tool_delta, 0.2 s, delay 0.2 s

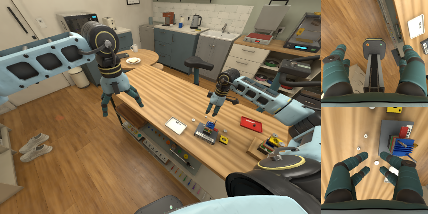R 295 474 428, -1 100 0, -50 0 -86, 23, tips 19 -20 130, 19 19 130, -19 19 130, -19 -19 130. L -143 295 297, 0 100 0, 94 0 35, 112, tips 19 66 131, 19 -66 131, -19 -66 131, -19 66 131. Base. Camera 607, 0 71 70, 100 0 0

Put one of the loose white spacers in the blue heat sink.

R475437578501502494495t500502500i500495499m500496500r500504500 L500499500
